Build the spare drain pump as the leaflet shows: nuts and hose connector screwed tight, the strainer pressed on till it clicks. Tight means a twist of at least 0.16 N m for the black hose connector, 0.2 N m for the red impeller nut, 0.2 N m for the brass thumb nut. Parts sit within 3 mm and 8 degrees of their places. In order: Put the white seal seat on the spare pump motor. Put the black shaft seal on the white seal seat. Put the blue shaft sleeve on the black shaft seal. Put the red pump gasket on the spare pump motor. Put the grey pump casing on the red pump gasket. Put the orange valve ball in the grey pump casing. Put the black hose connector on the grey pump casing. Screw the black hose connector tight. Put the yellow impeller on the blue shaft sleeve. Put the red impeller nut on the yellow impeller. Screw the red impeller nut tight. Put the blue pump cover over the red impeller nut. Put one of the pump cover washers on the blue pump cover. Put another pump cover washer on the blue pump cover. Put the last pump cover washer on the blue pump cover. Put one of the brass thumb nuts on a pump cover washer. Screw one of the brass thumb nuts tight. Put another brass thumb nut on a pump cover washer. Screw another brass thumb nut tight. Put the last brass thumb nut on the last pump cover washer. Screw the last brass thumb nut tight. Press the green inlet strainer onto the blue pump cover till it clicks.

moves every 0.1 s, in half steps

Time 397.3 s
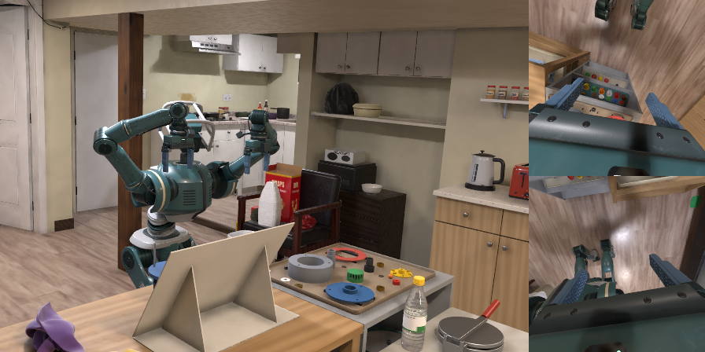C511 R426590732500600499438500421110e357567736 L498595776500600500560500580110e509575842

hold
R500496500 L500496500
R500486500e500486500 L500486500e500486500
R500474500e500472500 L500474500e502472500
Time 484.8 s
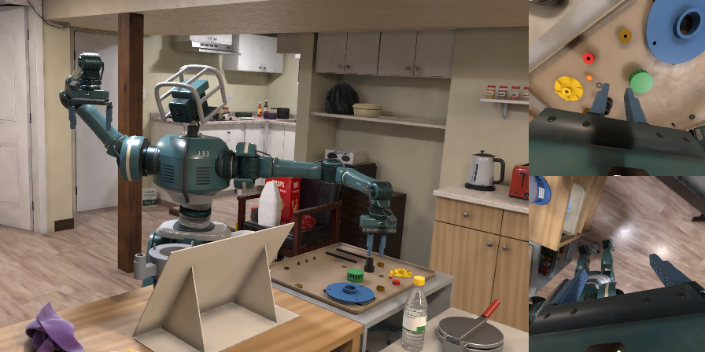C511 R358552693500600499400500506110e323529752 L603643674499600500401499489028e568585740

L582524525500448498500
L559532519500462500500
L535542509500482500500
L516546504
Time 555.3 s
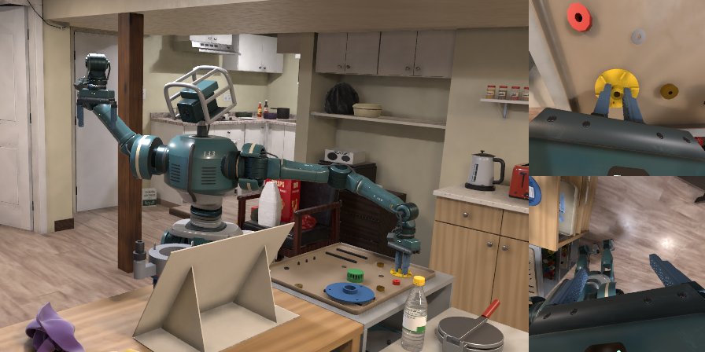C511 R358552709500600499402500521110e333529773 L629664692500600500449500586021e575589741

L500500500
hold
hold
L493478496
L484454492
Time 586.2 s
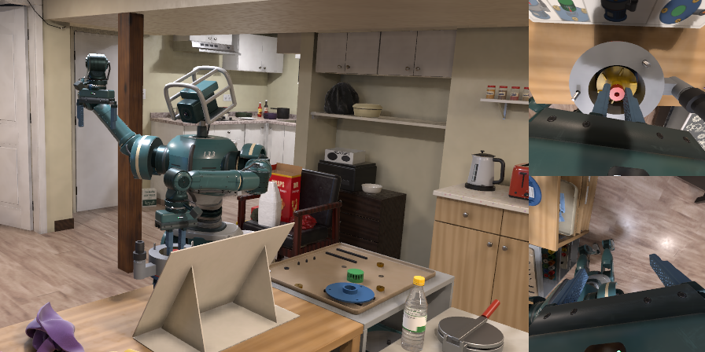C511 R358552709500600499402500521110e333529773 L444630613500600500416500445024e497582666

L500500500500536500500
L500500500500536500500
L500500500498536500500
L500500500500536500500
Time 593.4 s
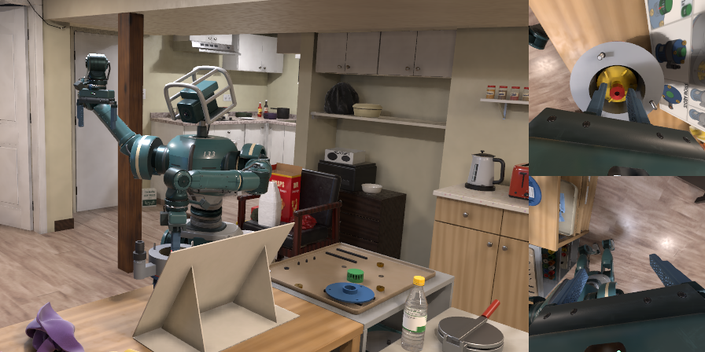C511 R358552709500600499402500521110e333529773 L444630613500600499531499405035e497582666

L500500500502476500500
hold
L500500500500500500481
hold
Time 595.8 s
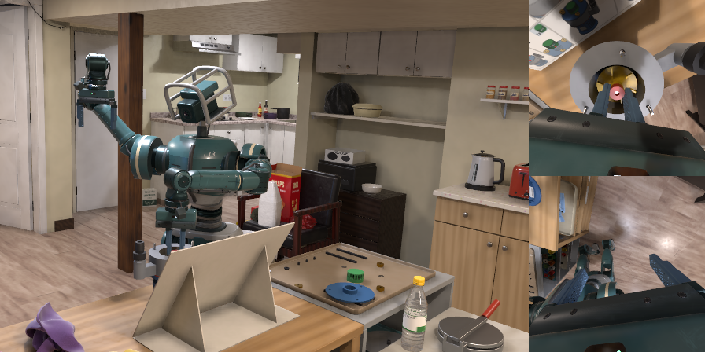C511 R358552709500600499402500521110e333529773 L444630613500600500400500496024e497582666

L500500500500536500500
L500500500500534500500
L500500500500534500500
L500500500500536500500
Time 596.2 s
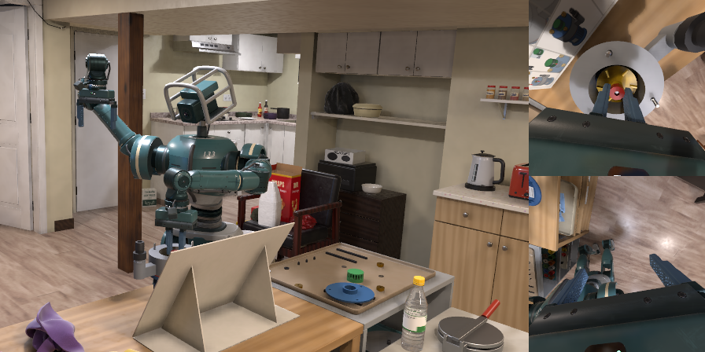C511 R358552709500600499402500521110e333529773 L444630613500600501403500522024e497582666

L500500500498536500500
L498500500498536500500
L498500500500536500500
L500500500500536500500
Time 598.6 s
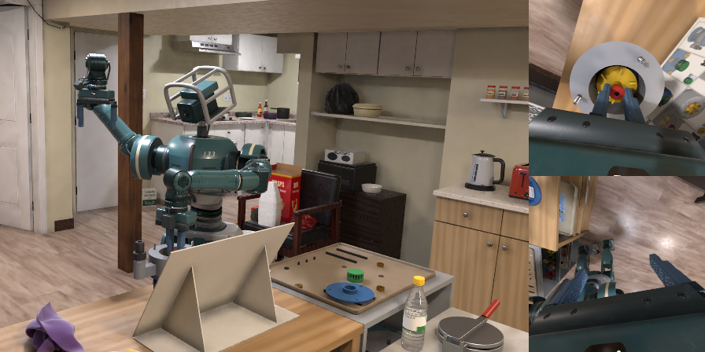C511 R358552709500600500402500521110e333529773 L444630613500600500586500449024e497582666

L500500500500524500500
hold
hold
L500500500500454500515
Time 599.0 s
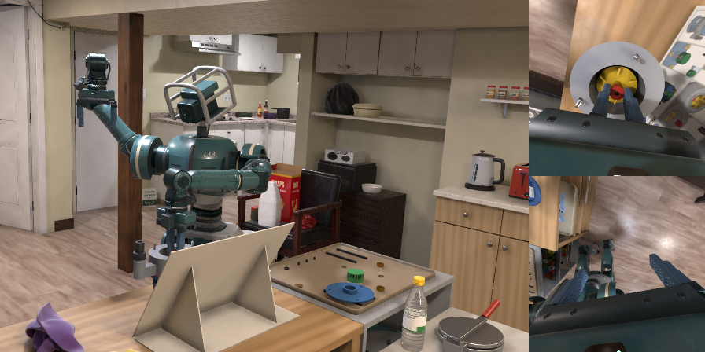C511 R358552709500600499402500521110e333529773 L444630613500600500586500448024e497582666

L500500500500410500511
L500500500500392500500
L500500500500392500500
L500500500500392500500
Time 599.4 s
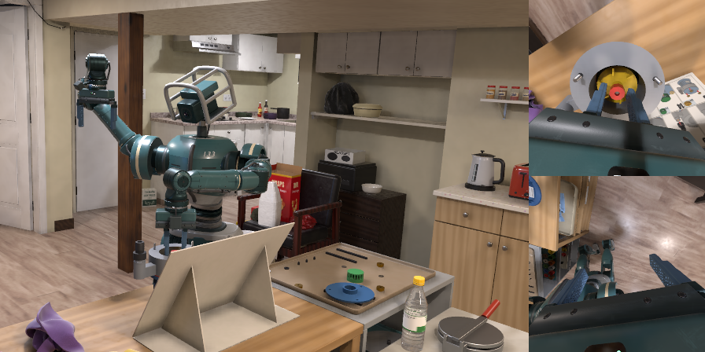C511 R358552709500600499402500521110e333529773 L444630613501600500597499524035e497582666

L500498500502390500500
L500498500501390502500
L500500500500392502500
L502500500500390500500
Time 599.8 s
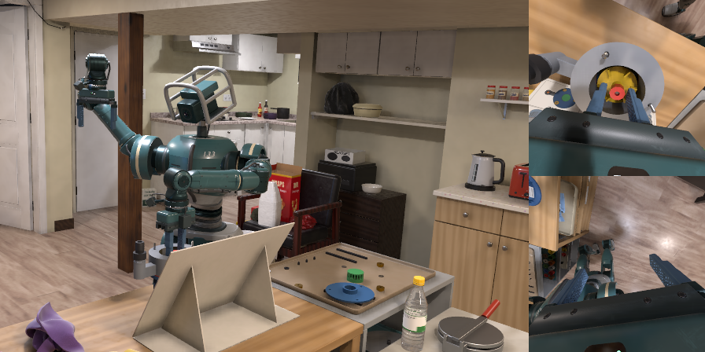C511 R358552709500600499402500521110e333529773 L444630613500600500550500587035e497582666

L500500500502396500500
L500500500502420500500
L500500502500448500500
L500500500500462500500
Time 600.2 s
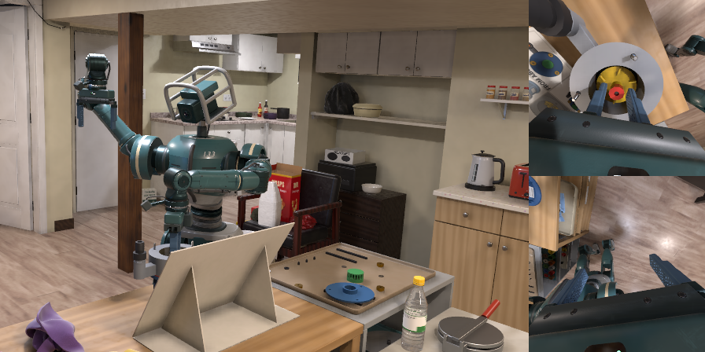C511 R358552709500600499402500521110e333529773 L444630613500600500499500600035e497582666

L500500500500464500500
L500500500500466500500
L500500500500466500500
L500500500500464500500
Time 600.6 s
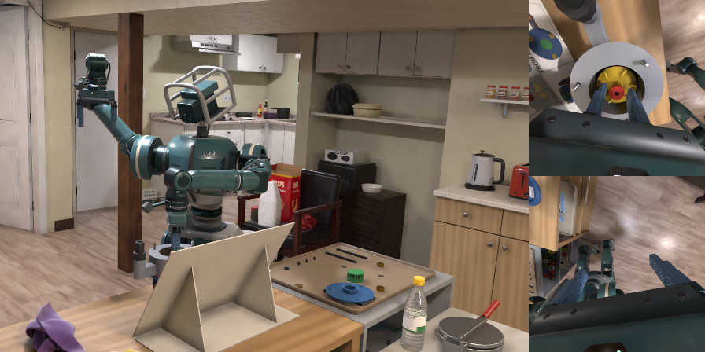C511 R358552709500600499402500521110e333529773 L444630613500600500472500596035e497582666

L500500500500464500500
L500500500500464500500
L500500500500464500500
L500500500500464500500
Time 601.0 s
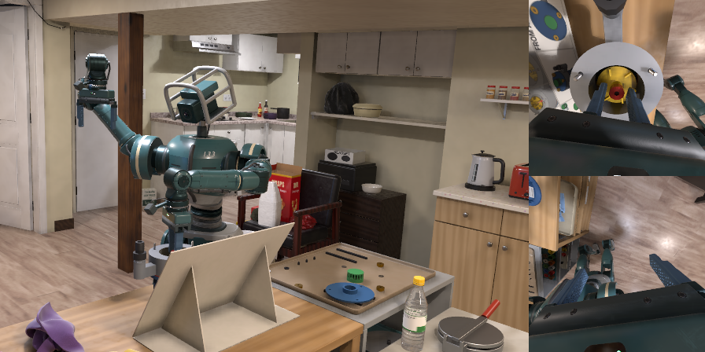C511 R358552709500600499402500521110e333529773 L444630613500600500447500585035e497582666

L500500500500460500500
L500500500502436500500
L500500500502408500500
L500500500500394500500
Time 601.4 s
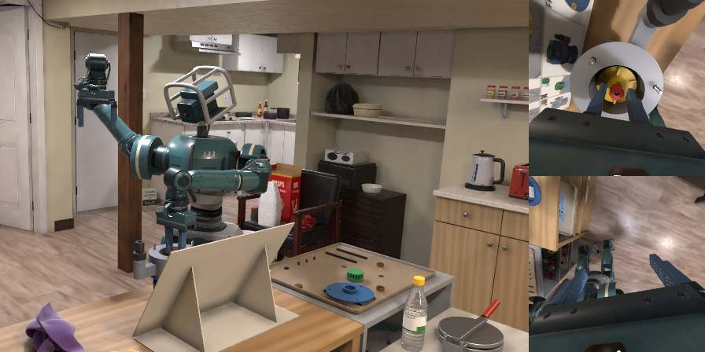C511 R358552709500600499402500521110e333529773 L444630613500600500411500545035e497582666

L500500500500396500500
L500500500500422500500
L500500500500448500500
L500500500500462500500
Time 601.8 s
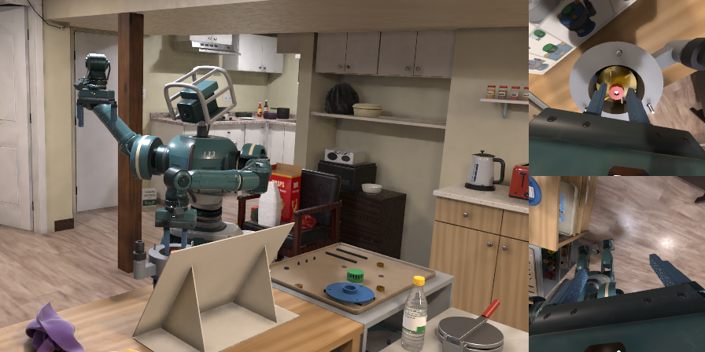C511 R358552709500600499402500521110e333529773 L444630613500600500400500494035e497582666

L500500500500464500500
L500500500502464500500
L500500500502460500500
L500500500500436500500
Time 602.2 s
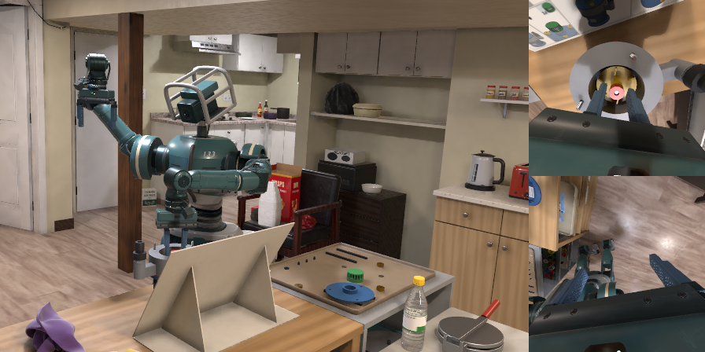C511 R358552709500600499402500521110e333529773 L444630613500600500407500464035e497582666

L500500500500408500500
L500500500500394500500
L500500500500392500500
L500500500502390500500
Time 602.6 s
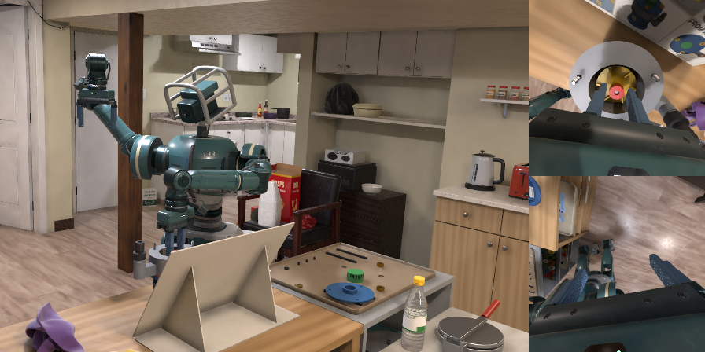C511 R358552709500600499402500521110e333529773 L444630613500600500458500409035e497582666

L500500500502390500500
L500500500500392500500
L500500500500398500500
L500500500500436500500
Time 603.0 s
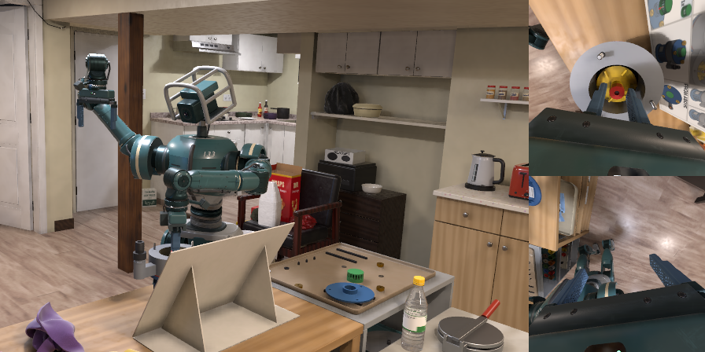C511 R358552709500600499402500521110e333529773 L444630613500600500532500405035e497582666

L500500500500476500500
hold
L500498500500500500481
hold
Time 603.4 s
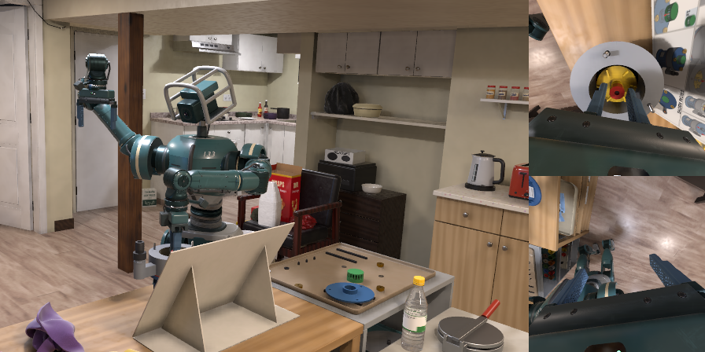C511 R358552709500600499402500521110e333529773 L444630613500600500536500407030e497582666

L500500500
hold
L500500500500508500500
L500500500500546500500
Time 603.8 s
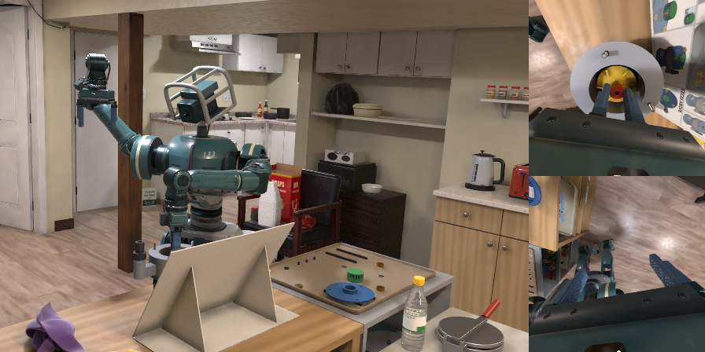C511 R358552709500600499402500521110e333529773 L444630613500600500530500405025e497582666

L500502500500586500500
L500502500500606500500
L500502500500602500500
L500502500500578500500
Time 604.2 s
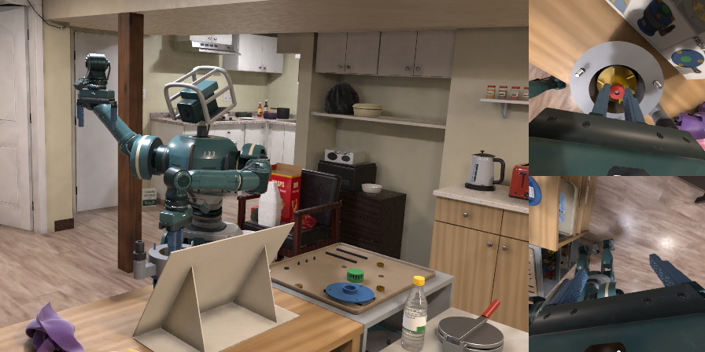C511 R358552709500600499402500521110e333529773 L444630613500600500459500409025e497582666

L500502500500552500500
L500500500500540500500
L500500500500536500500
L500502500498536500500
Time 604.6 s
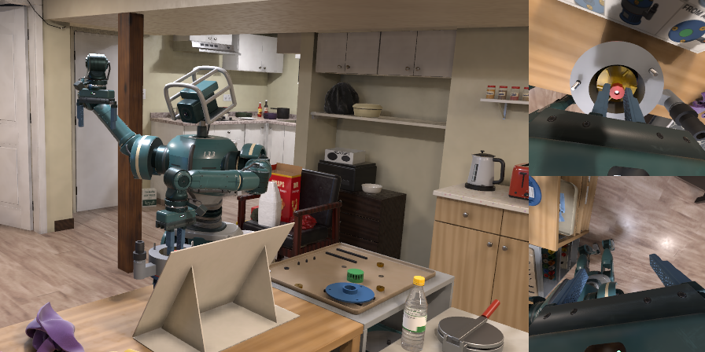C511 R358552709500600499402500521110e333529773 L444630613500600500434500425025e497582666

L500502500498536500500
L500502500500536500500
L500502500500536500500
L500502500500536500500
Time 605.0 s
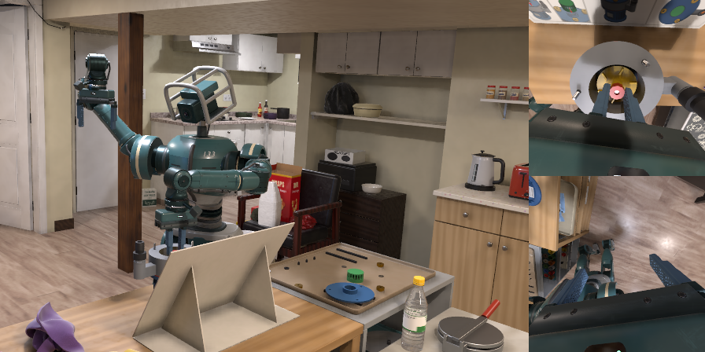C511 R358552709500600499402500521110e333529773 L444630613500600500416500446025e497582666

L500502500500536500500
L500502500500536500500
L500502500500540500500
L500502500500564500500
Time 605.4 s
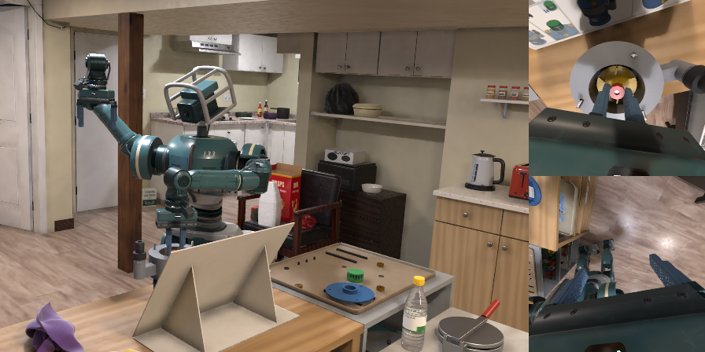C511 R358552709500600499402500521110e333529773 L444630613500600500404500473024e497582666

L500502500500592500500
L500502500498606500500
L500502500498610500500
L500502500500610500500
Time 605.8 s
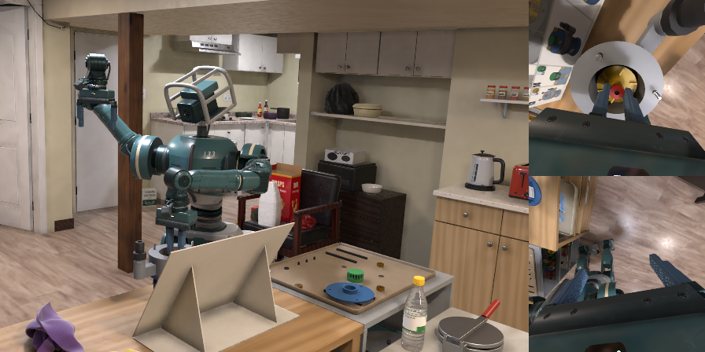C511 R358552709500600499402500521110e333529773 L444630613500600500413500549024e497582666

L500502500500610500500
L498502500498608500500
L498502500498602500500
L498502500498580500500
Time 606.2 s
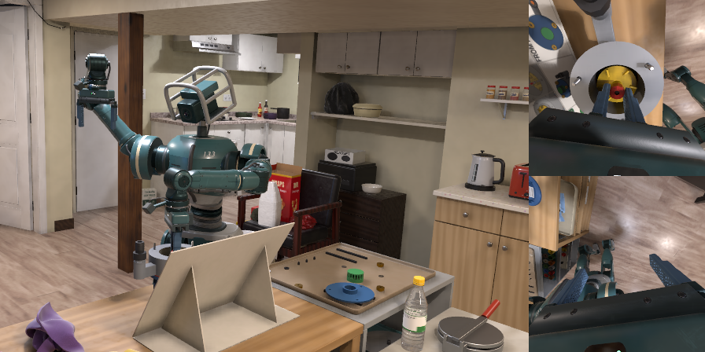C511 R358552709500600499402500521110e333529773 L444630613500600500470500595024e497582666

L498502500500554500500
L498502500500540500500
L498502500500536500500
L498502500500534500500
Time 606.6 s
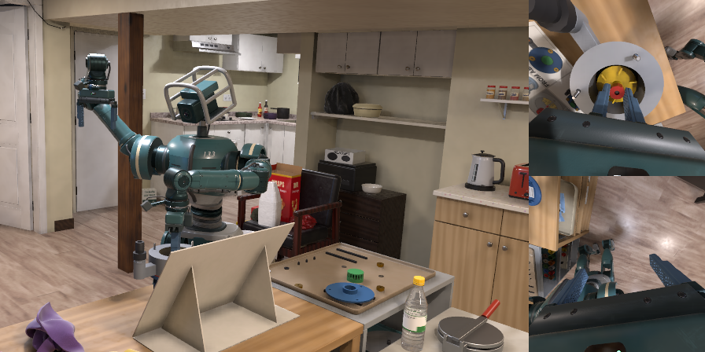C511 R358552709500600499402500521110e333529773 L444630613500600501500499600024e496582666

L498502500498540500500
L498502500498566500500
L498502500500594500500
L498502500500606500500
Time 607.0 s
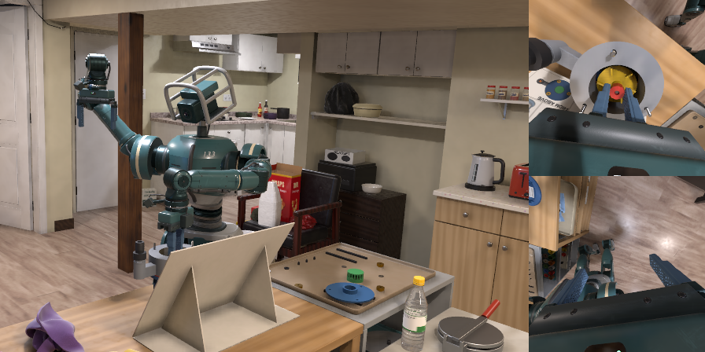C511 R358552709500600499402500521110e333529773 L444630613501600500552499585024e496582666

L500502500500608500500
L500502500500608500500
L500502502498608500500
L500502502498610500500
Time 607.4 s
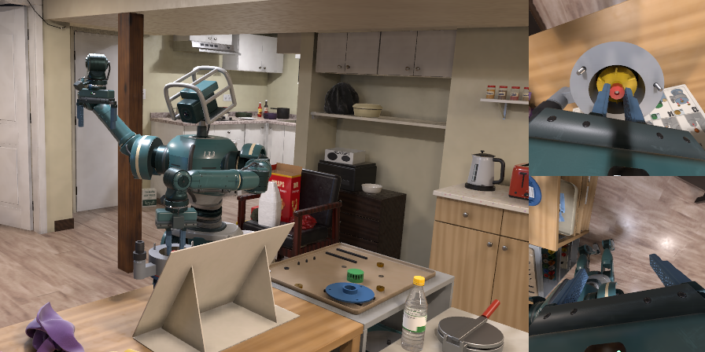C511 R358552709500600499402500521110e333529773 L444630613501600499598500522024e497582666

L500502502500610500500
L500502502500608500500
L500502500500602500500
L500502500500564500500
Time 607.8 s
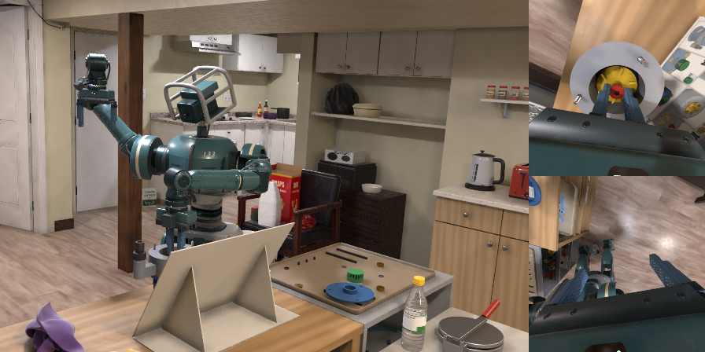C511 R358552709500600499402500521110e333529773 L444630613500600500586500449024e497582666

L500502500500524500500
hold
hold
L500502500500454500514
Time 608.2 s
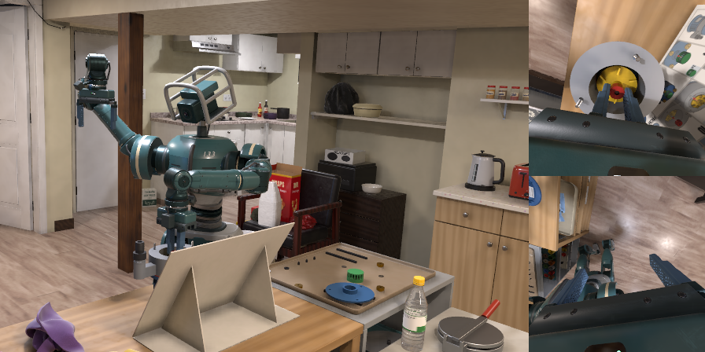C511 R358552709500600499402500521110e333529773 L444630613500600500585500448024e497582666

L500502500502410500511
L500500500502392500500
L500498500502392500500
L500500500500392500500
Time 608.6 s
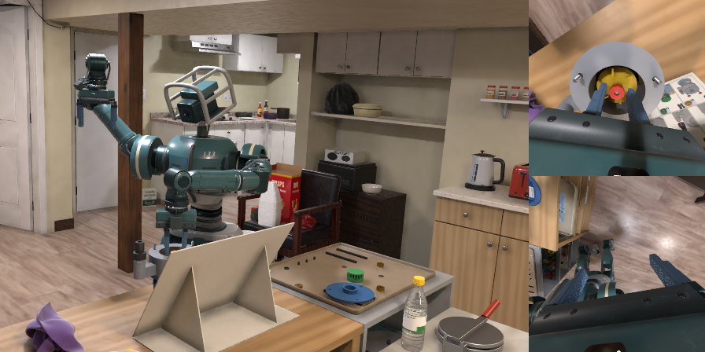C511 R358552709500600499402500521110e333529773 L444630613500600500597500523035e497582666

L500500500500392500500
L500500500500392500500
L500500500502392500500
L500500500502392500500
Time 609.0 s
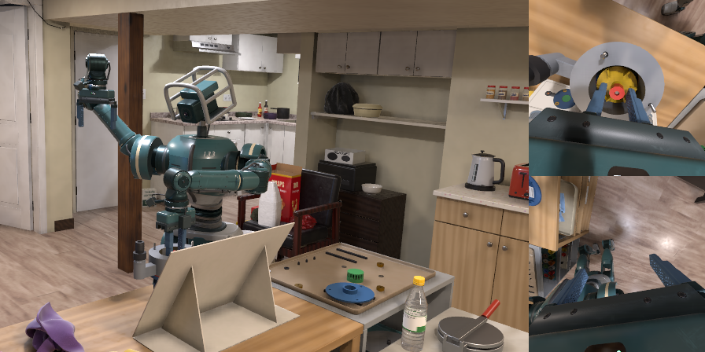C511 R358552709500600499402500521110e333529773 L444630613500600500551500586035e497582666

L500500500500392500500
L500500500500392500500
L500500500500396500500
L500500500502422500500
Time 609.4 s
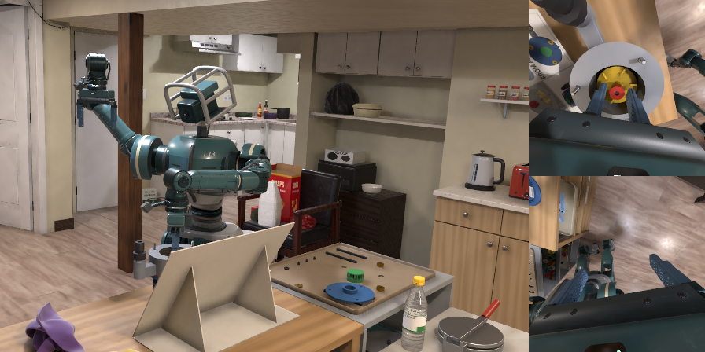C511 R358552709500600499402500521110e333529773 L444630613500600500477500597035e497582666

L500500500500448500500
L500500500500462500500
L500500500500464500500
L500500502500464502500
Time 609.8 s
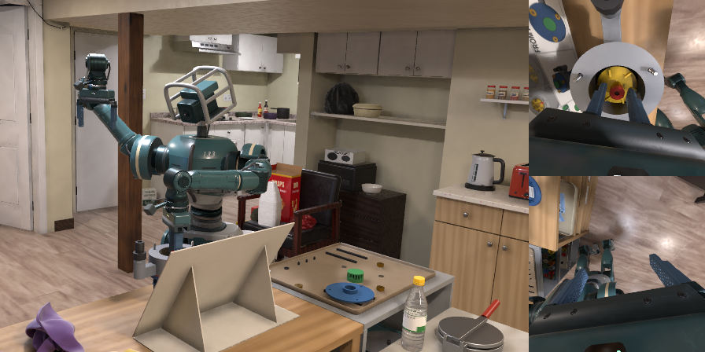C511 R358552709500600499402500521110e333529773 L444630613500600500450500586035e496582666

L500502502500466500500
L500502500500466500500
L500500498500464500500
L500500500500464500500
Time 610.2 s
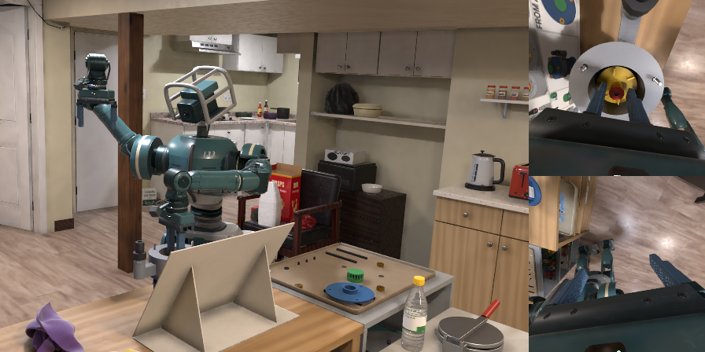C511 R358552709500600499402500521110e333529773 L444630613500600500429500570035e497582666

L500500500500466500500
L500500500500466500500
L500500500500464500500
L500500500500464500500
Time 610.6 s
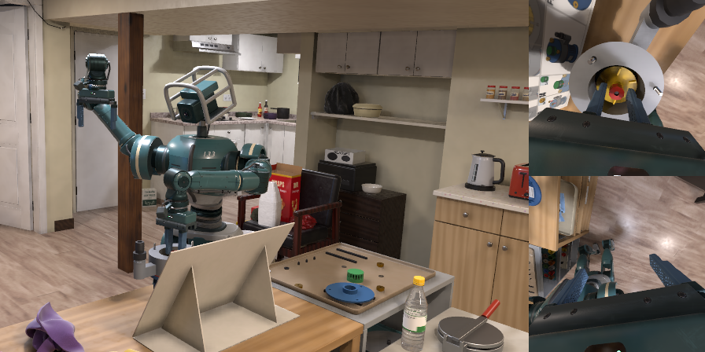C511 R358552709500600499402500521110e333529773 L444630613500600500413500549035e497582666

L500500500502466500500
L500500500502466500500
L500500500500464500500
L500500500500464500500
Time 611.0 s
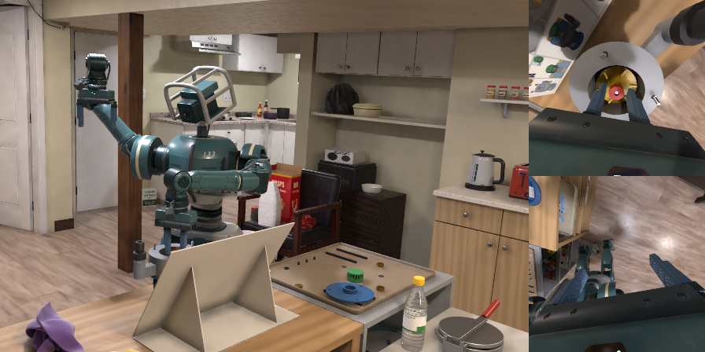C511 R358552709500600499402500521110e333529773 L444630613500600500403500524035e497582666

L500500500500460500500
L500500500500436500500
L500500500500410500500
L500500500500394500500
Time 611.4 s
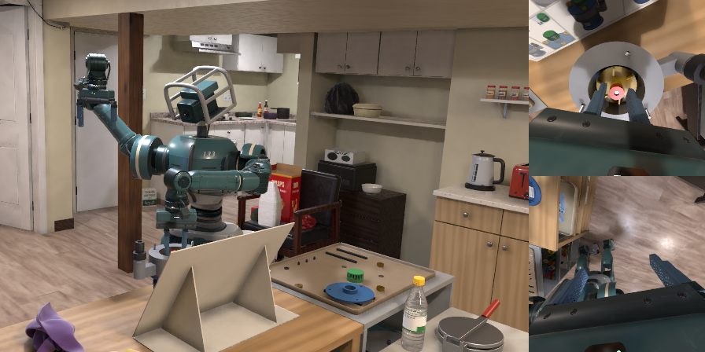C511 R358552709500600499402500521110e333529773 L444630613500600500404500471035e497582666

L500500500502400500500
L500500500502436500500
L500500500500476500500
hold
